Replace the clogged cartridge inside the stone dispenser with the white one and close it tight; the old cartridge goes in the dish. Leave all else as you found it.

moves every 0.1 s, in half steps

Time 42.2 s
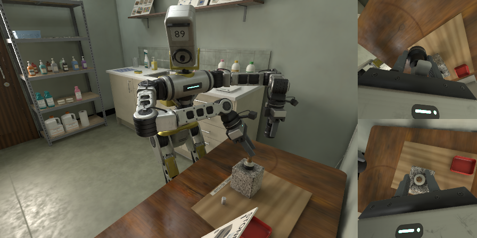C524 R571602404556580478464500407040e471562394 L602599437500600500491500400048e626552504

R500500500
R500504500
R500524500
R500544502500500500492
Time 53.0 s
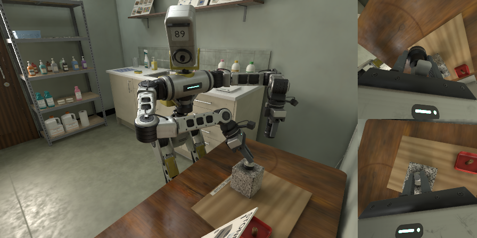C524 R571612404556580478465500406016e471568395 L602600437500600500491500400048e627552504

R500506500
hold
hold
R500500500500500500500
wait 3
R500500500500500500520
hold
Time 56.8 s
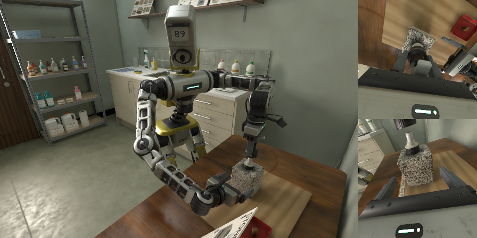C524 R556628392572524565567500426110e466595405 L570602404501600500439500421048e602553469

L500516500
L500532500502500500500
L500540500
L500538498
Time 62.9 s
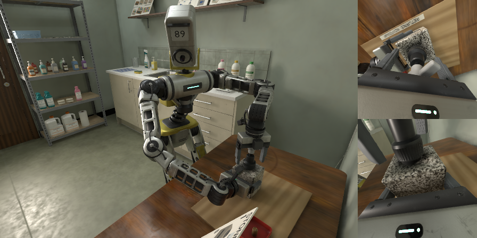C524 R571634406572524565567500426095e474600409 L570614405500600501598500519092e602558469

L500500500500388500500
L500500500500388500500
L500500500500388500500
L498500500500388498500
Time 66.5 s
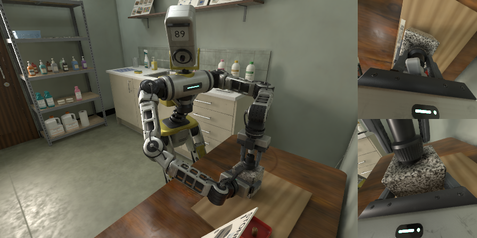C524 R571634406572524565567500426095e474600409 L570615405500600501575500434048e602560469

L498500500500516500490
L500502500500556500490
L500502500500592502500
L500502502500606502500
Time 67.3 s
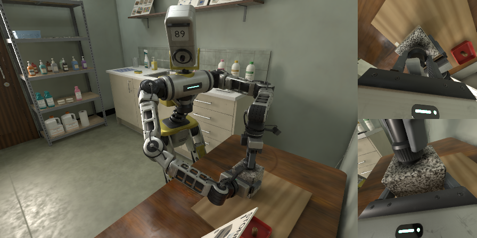C524 R571634406572524565567500426095e474600409 L570615404500600500471500404048e602560469

L498504502502608502500
L498504502500608502500
L500504502500608500500
L500504502500608500500
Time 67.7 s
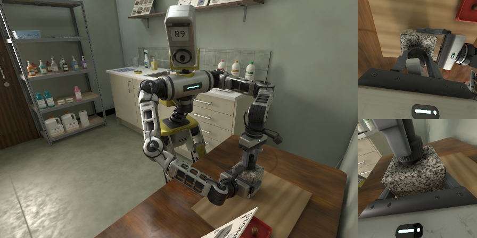C524 R571634406572524565567500426095e474600409 L570616404500600500412500453048e602559469

L500504502502608502500
L500504502502608502500
L500504502500606502500
L500504502500606502500
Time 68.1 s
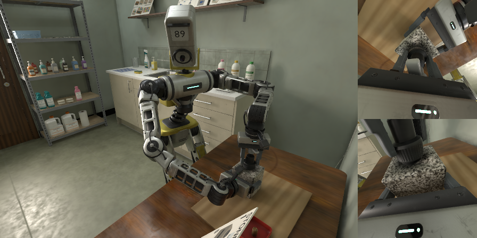C524 R571634406572524565567500426095e474600409 L569616404500600500404500529048e602559469

L500504502502608502500
L500504502502608500500
L500504502502608500500
L500504502502608502500
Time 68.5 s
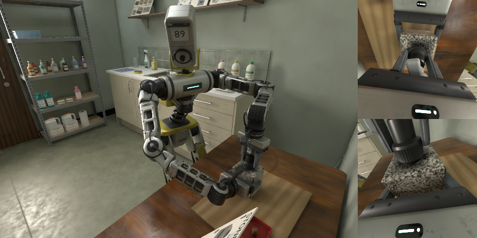C524 R571634406572524565567500426095e474600409 L569616404500600500454500589048e602559469

L500504502502606502500
L500504502502606500500
L500504502502608500500
L500504502502608500500
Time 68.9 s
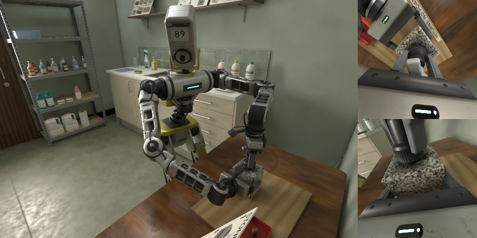C524 R571634406572524565567500426095e474600409 L569616404500600500530500595048e602559469

L500504502502606500500
L500504502502608500500
L500504500502608500500
L500504500502608500500
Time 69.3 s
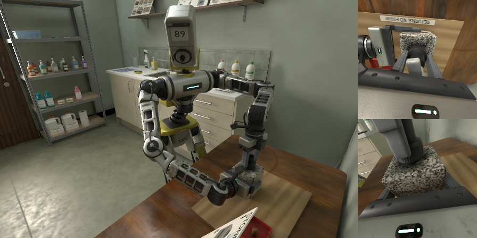C524 R571634406572524565567500426095e474600409 L569616405500600500589500546048e602559469

L500504500500606500500
L500504500500606500500
L500504500500592500500
L500504500500552500500
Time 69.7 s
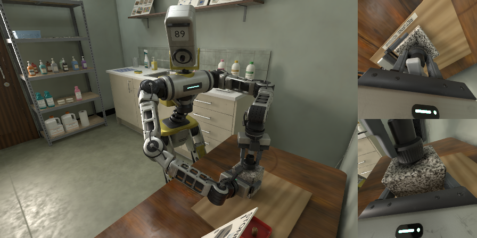C524 R571634406572524565567500426095e474600409 L570616405500600500597500474048e602558469

hold
hold
L500500500500500500500
hold
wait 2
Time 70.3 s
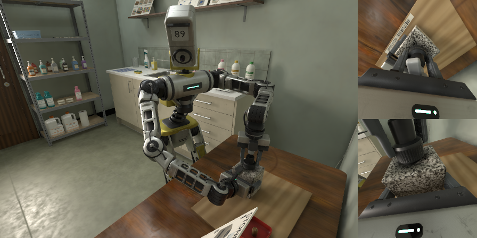C524 R571634406572524565567500426095e474600409 L570616405500600500594500467048e602558469

L500500500500500500540
L500500500500500500540
L500500500500500500527
hold
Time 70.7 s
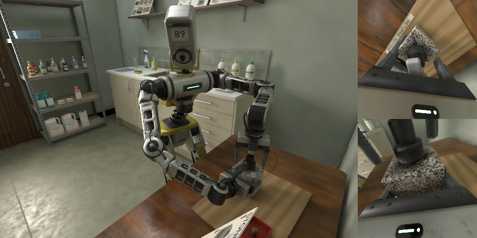C524 R571634406572524565567500426095e474600409 L569616405500600500594500467092e602558469

hold
L500498500500488500500
L500494500500472500500
L500494500500444500500
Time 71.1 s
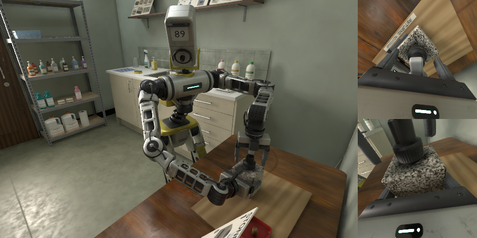C524 R571634406572524565567500426095e474600409 L569615405500600500598500481092e602558469

L500498500500414500500
L500500500500396500500
L500500500500390500500
L500500500500390500500
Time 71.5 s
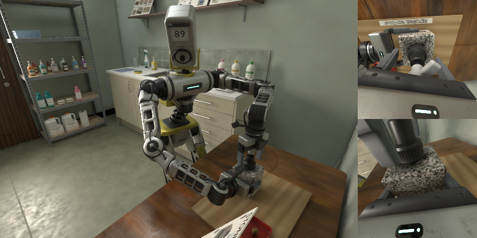C524 R571634406572524565567500426095e474600409 L569615405500600500585500553092e602558469

L500500500500390500500
L500500500500390500500
L500500500500388498500
L500500500500388498500
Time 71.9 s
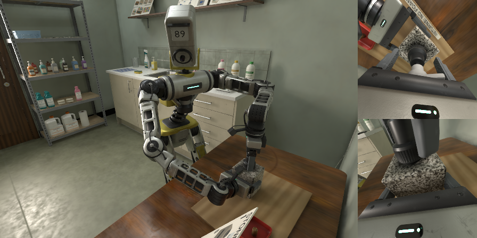C524 R571634406572524565567500426095e474600409 L569615405500600501520499598092e602558469

L500500500500390500500
L500500500500390500500
L500500500500390500500
L498500500500390500500
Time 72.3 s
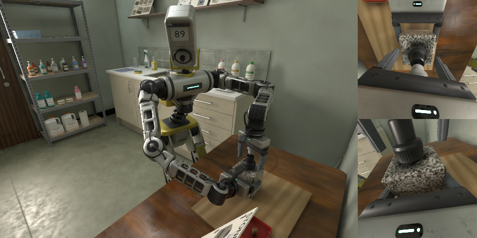C524 R571634406572524565567500426095e474600409 L569615405500600501443499582092e602559469

L500500500500390498500
L500502500500388498500
L500502500500388498500
L500504500500390500500
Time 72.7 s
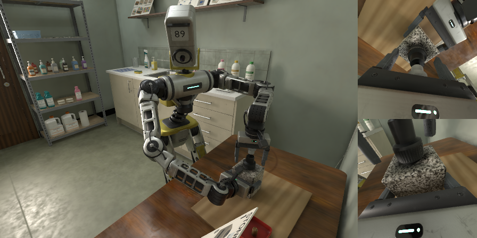C524 R571634406572524565567500426095e474600409 L569615405500600501401500514092e602559469

L500504500500390500500
L500504500500418500500
L500502500500462500500
L500500500500490500500
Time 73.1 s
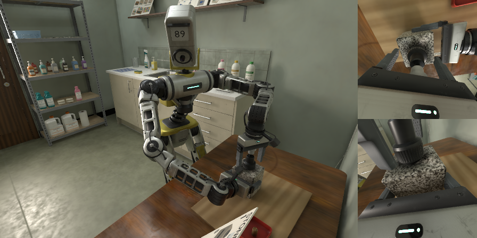C524 R571634406572524565567500426095e474600409 L569616405499600501405500467092e602560469

hold
hold
L500500500500502500460
L500500500500502500460
L500500500500500500460
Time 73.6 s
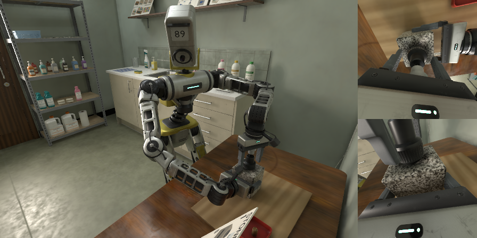C524 R571634406572524565567500426095e474600409 L569616405499600501405500468060e602560469

L500500500500500500460
L500500500500500500460
L500500500500500500490
L500500500500510500490
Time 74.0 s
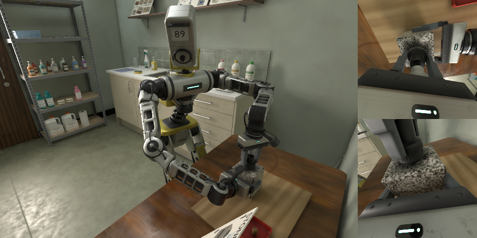C524 R571634406572524565567500426095e474600409 L569616405499600501405500468048e602560469

L500500500500546500490
L500502500500582500500
L500502500500600500500
L500504500500604500500
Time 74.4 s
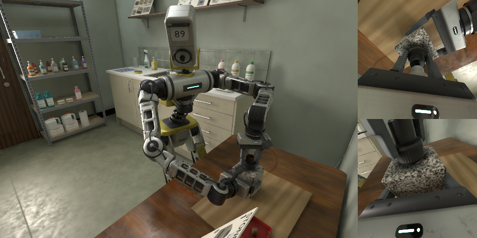C524 R571634406572524565567500426095e474600409 L570616405500600501401500517048e602560469

L500504500500604502500
L500504500500604502500
L500504500500604502500
L498504500500604502500
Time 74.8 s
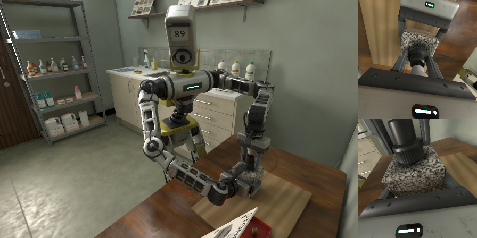C524 R571634406572524565567500426095e474600409 L570616405500600500441500580048e602559469

L498504502500604502500
L498504502500604502500
L498504502502604500500
L498504502502604500500
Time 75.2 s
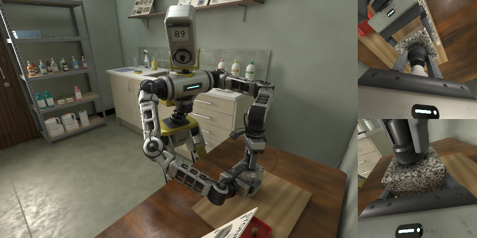C524 R571634406572524565567500426095e474600409 L570616404500600500512500599048e602559469

L498504502502604502500
L498504502502604502500
L500504502502604500500
L500504502500604500500
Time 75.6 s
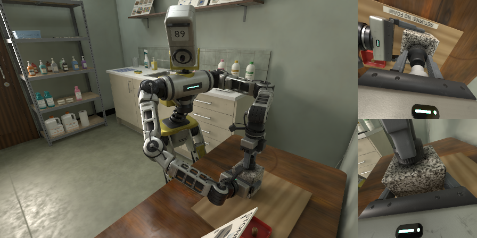C524 R571634406572524565567500426095e474600409 L570616404500600500577500563048e602559469

L500504502500604500500
L500504502502604502500
L500504502502604502500
L500504502500594500500
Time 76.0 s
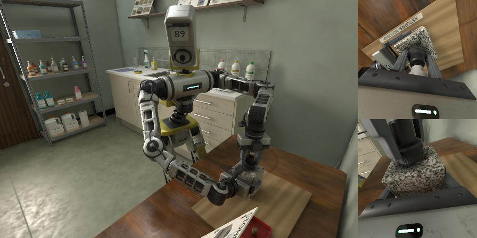C524 R571634406572524565567500426095e474600409 L569617404500600500600500492048e602559469

L500502502500558500500
hold
hold
L500502502502500500540
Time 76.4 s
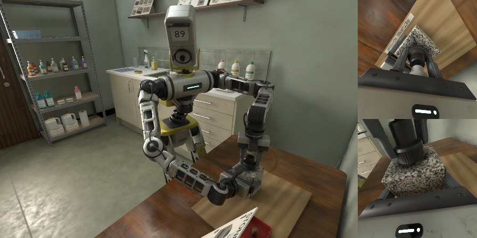C524 R571634406572524565567500426095e474600409 L569617404500600500595500467048e602559469

L500502502502500500540
L500502502500500500540
L500500500
hold
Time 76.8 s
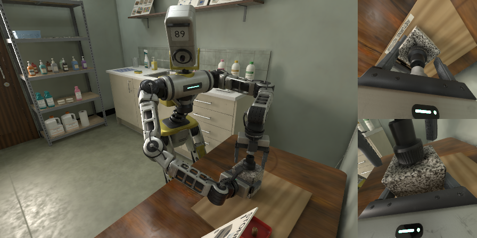C524 R571634406572524565567500426095e474600409 L569617405500600500594500467092e602559469

L500496500500490500500
L500492500500474500500
L500492500500446500500
L500496500500414500500
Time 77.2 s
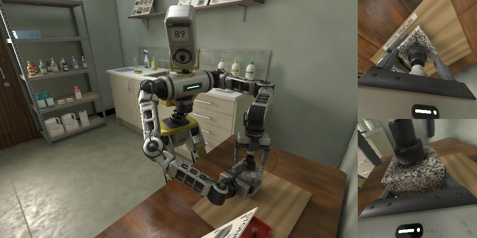C524 R571634406572524565567500426095e474600409 L569616405500600500599500487092e602558469

L500500498500396500500
L500500498500392500500
L500500500500392500500
L500500502500392500500
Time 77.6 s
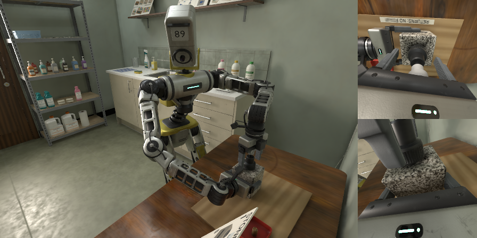C524 R571634406572524565567500426095e474600409 L569616405500600500580500560092e602559469

L500500500500390498500
L500500500500390498500
L500502500500392500500
L500504500500392500500
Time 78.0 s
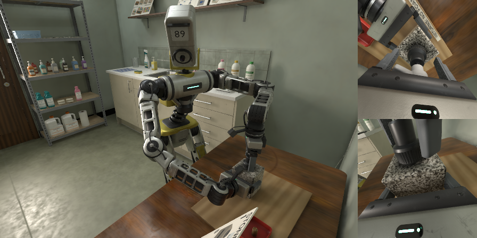C524 R571634406572524565567500426095e474600409 L569616405500600501513499599092e602559469

L500504500500390500500
L500504500500392498500
L500502500500420500500
L500502500500462500500
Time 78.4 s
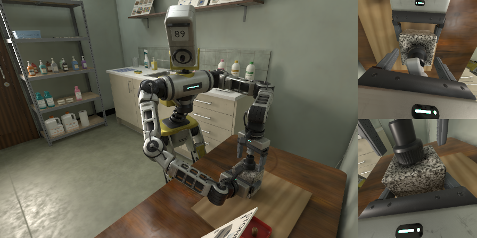C524 R571634406572524565567500426095e474600409 L569616405500600501444499583092e602560469

hold
hold
L500500500500500500460
L500500500500500500460
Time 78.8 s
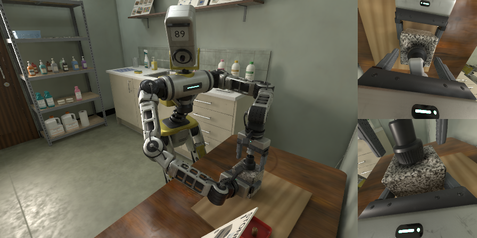C524 R571634406572524565567500426095e474600409 L570617405500600501440499580085e602560469

L500500500500500500460
L500500500500500500460
L498500500500500500460
L498500500500500500490
L498500500500502500490
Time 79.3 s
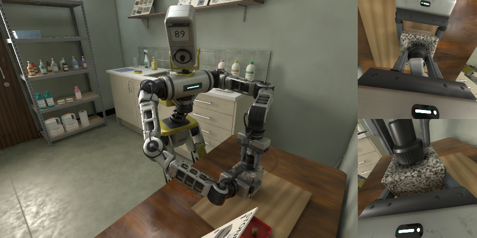C524 R571634406572524565567500426095e474600409 L570617405500600501440499580048e602560469

L498500500500528500490
L498500500500568500500
L498502500500596500500
L498502500500606502500
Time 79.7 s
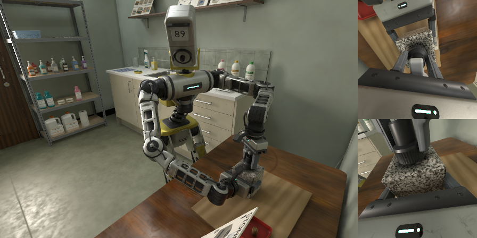C524 R571634406572524565567500426095e474600409 L570617405500600501487499599048e602559469

L498502502500606502500
L498502502500606502500
L498502502500606502500
L498502502500606502500
